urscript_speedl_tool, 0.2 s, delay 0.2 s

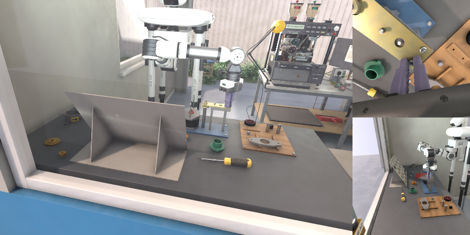R 258 367 934, 0 100 0, 75 0 66, 9. Base. Camera 517, 2 43 90, 100 -4 0

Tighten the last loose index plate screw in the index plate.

speedl(in_tool([0.000, 0.000, 0.000, 0.03, 0.01, 2.22]), a=5)
rq_move(255)
set_base([0.000, 0.000, 0.00])
